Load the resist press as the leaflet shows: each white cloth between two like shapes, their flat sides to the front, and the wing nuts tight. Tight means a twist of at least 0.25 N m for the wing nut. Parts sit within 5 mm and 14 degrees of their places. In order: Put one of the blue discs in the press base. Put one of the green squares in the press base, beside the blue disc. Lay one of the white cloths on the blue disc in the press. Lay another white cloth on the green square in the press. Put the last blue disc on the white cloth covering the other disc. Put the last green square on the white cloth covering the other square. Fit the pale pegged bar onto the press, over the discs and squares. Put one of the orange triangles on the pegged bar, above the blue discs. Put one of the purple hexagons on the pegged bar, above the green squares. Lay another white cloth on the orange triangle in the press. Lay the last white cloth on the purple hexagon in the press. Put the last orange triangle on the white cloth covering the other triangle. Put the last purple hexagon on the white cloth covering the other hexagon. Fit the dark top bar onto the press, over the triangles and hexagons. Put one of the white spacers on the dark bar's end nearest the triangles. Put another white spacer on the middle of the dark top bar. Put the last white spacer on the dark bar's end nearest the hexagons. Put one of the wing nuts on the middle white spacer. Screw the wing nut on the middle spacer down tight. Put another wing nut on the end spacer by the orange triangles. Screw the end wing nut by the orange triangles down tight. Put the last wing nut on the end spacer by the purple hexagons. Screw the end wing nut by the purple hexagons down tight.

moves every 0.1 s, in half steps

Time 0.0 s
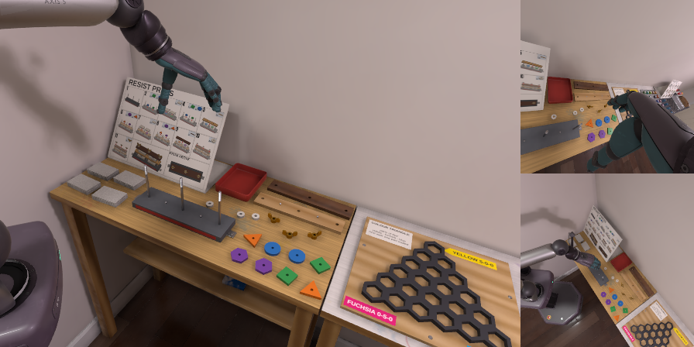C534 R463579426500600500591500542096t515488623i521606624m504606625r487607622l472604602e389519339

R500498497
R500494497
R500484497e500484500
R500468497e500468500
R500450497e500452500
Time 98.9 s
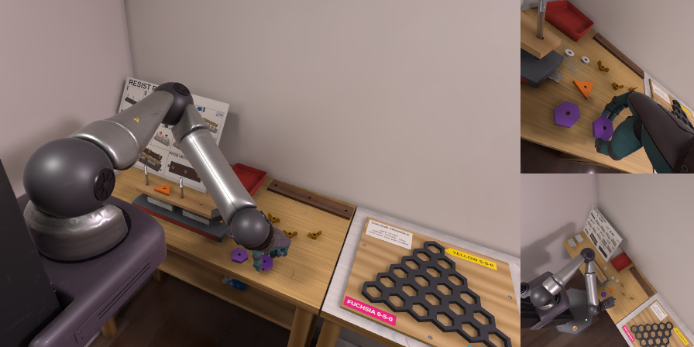C534 R513667399500600500553500585040t515519624i524573625m506574625r490540559l478541553e452582436

R500476498
Rr499501499
hold
hold
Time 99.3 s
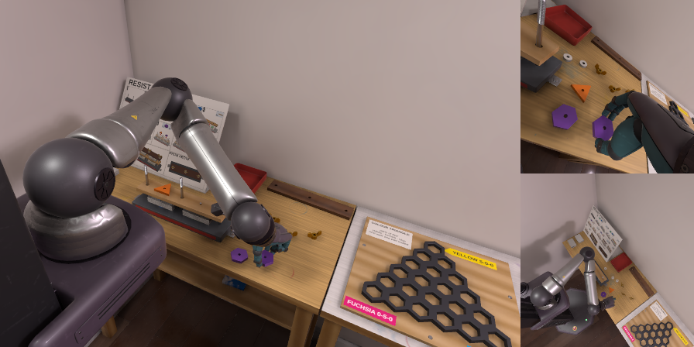C534 R513664399500600500553500585040t515519624i524573625m506574625r490542558l478541553e451580436

R498468500
R493438505
R477404519e446432506
R459392532500498500500e416418506
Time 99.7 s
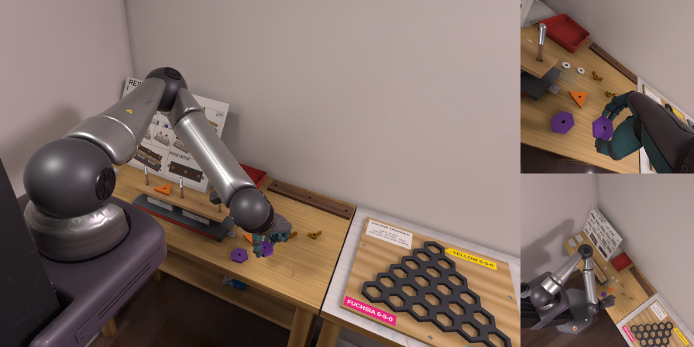C534 R512657400500600500553500585040t515519624i524573625m506574625r490542558l478541553e448574437

R435396551500496500500e376418502
R417410565500494500500e351418490
R403428578500492500500e330426476
R398438583500492502500e319430462
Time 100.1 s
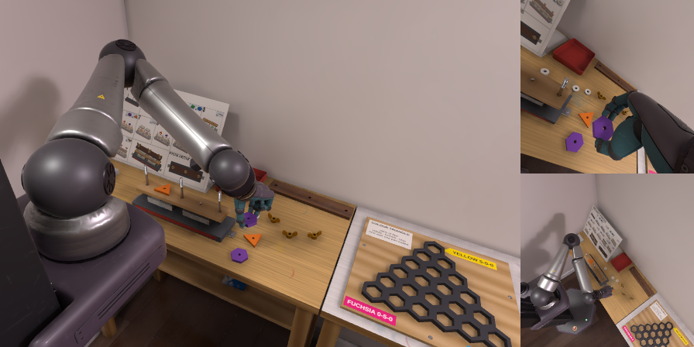C534 R499641411501600500550500587040t515519624i524573625m506574625r490542558l478541553e427561436

R394444586500490502500e318434444
R394448586500490500500e323442426
R392452586500490500500e330446411
R394460586500492500500e342456400
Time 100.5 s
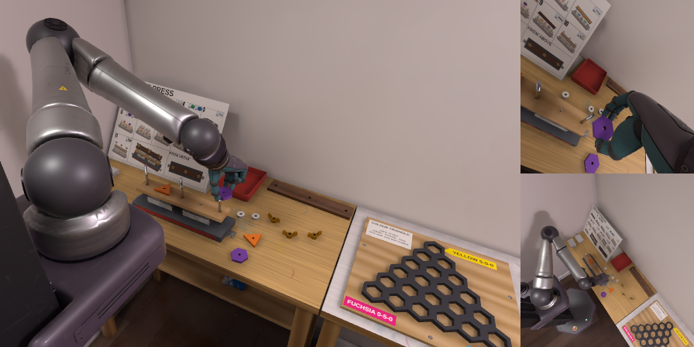C534 R482633425500600500545500589040t515519624i524573625m506574625r490542558l478541553e398551426

R400490583502494500500
R411528574502496500500
R435572553
R459598532
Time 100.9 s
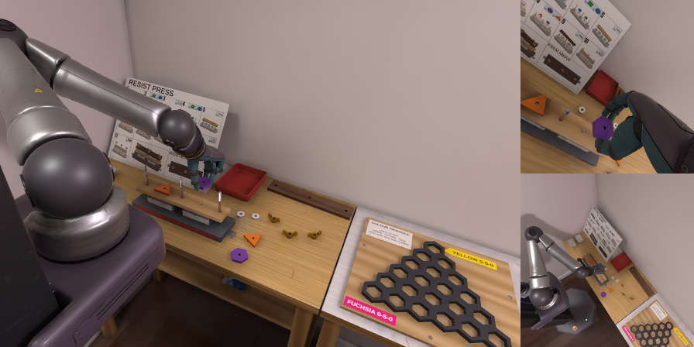C534 R468637437501600500543500590040t515519624i524573625m506574625r490542558l478541553e380551414

R482598514
R494578503
R500548498
hold
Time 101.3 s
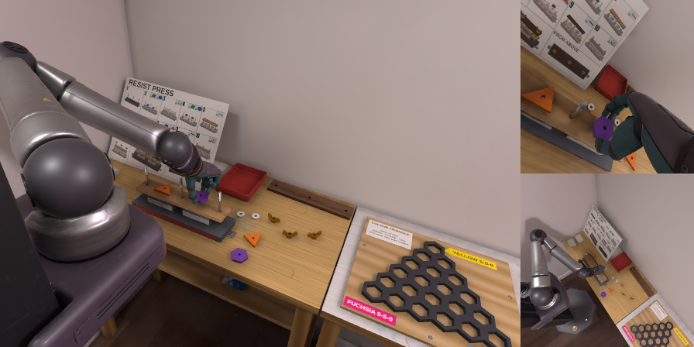C534 R467649438501600500543499590040t515519624i524573625m506574625r490542558l478541553e378562416

hold
hold
hold
R501508496
R501516496
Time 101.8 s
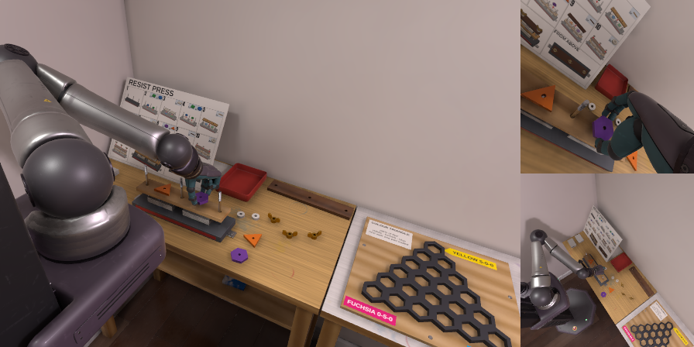C534 R467651438501600500543499590040t515519624i524573625m506574625r490542558l478541553e378563417

R501524496500498500500
R502526498
R502520498
Rt502508499i499496500m500497500r500501499
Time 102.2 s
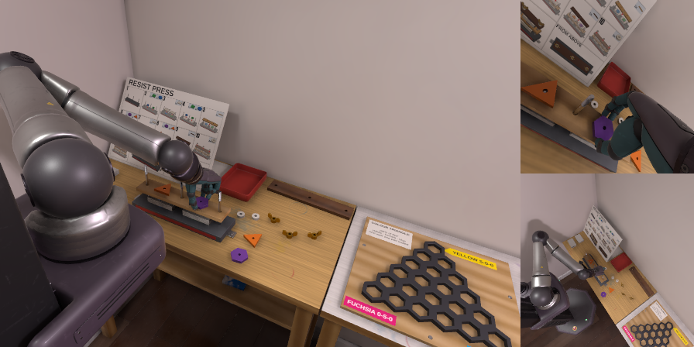C534 R467655438501600500542499591040t515519624i524573625m506574625r490542558l478541553e379567418

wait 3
Rt500505499i500497499m500498499
R501498496t500502500i500499500m500499500
Rt500499500i500501500m500501500
R501494496t500497500i500503500m500503500
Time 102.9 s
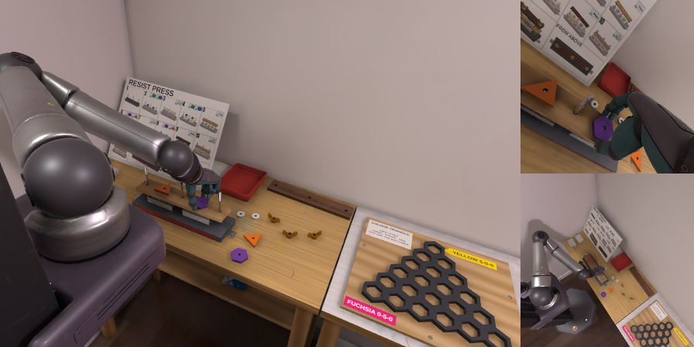C534 R467654438501600500542499591041t515518624i523574626m506574625r490542557l478541553e379567418

R502480498t500495500i500505500m500505500
R500456498t500484500i500516500m500516500r500500503l501498502
R498422500t500483500i500518500m500518500r500500504l500499504e492434477
R493396503r500500504e484408460
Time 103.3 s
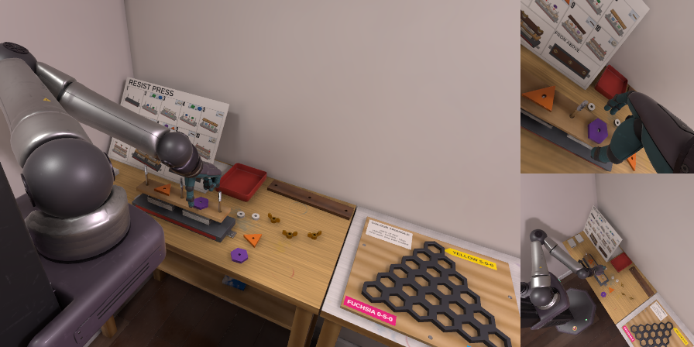C534 R467649438501600500542499591071t515504625i524590626m506590626r490542560l478540555e378562417

R472386516r500497504l500500503e469394433
R448394528500498500500m500501500r500498504e454396409
R419428544500494500500l500500502e441422397
R397464559500490500500r500500502l501500501e437454398
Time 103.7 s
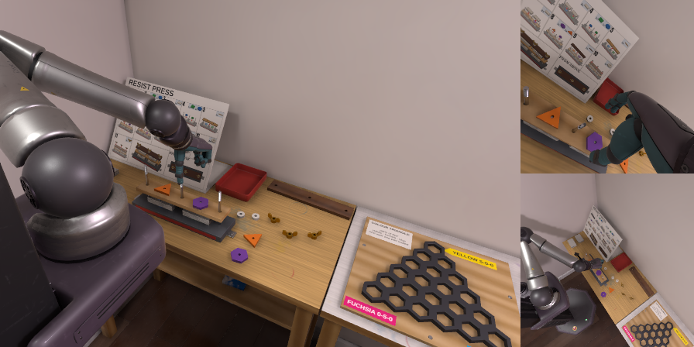C534 R458632443500600501541499591081t515499624i523595625m506595625r490540565l478540558e372546405

R384498565500488500500l501500501e444482409
R379516570500484500500e451498424
R379524568500482500500l500499501e459506437
R379528570500482500500e466512450
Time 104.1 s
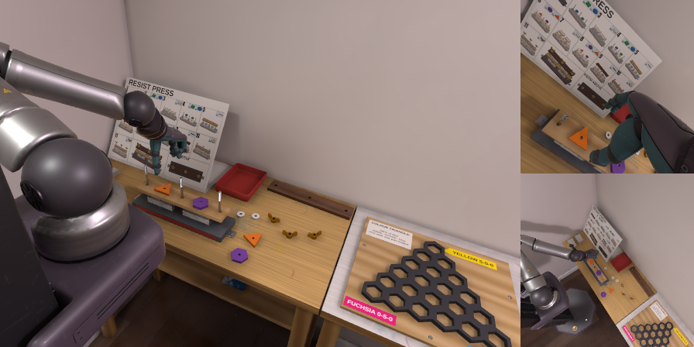C534 R442634453501600500534500594081t515499624i523595625m506595625r490540566l479540559e364544392

R379530570500480502500
R379530570500480502500
R379530568502478502500
R379528568502478500500
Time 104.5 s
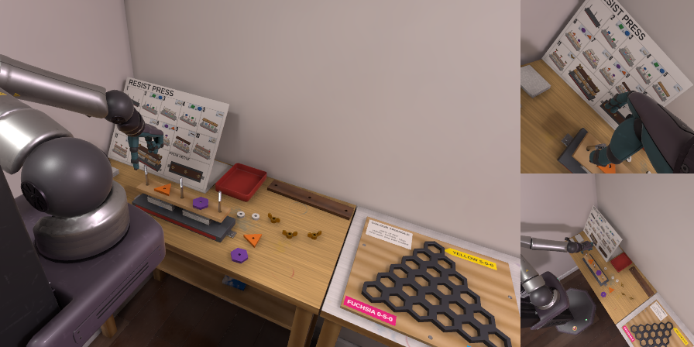C534 R422638464500600500524500597081t515499624i523595625m506595625r490540566l478539559e360546386

R379528568502478500500e488520488
R379528570500480500500e491522496
R379528570500480500500e492524502
R377530571500482500500e496524509
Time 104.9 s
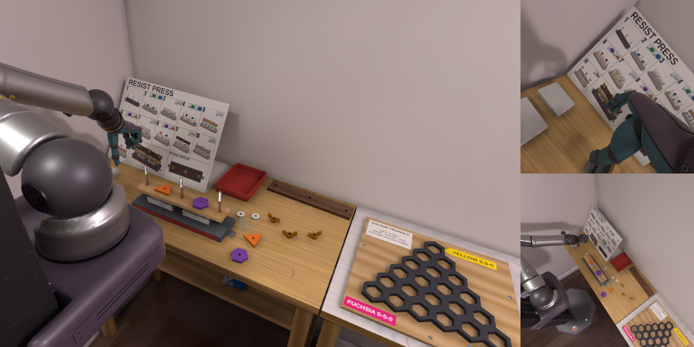C534 R403643476500600500512500599081t515499624i523595625m506595625r490540566l478539559e358549385

R379530570502482502500e497528515
R381534568502484502500e495538517
R392550562502486502500e494554522
R406566553500490500500e495568525
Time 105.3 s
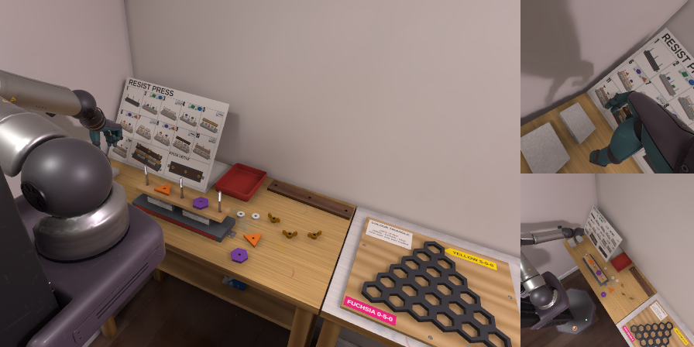C534 R382650488500600500502500600081t515499624i523595625m506595625r490540566l478539559e358554388

R436578537e497570525
R463576519e498562521
R485554507
R496528501502500502500
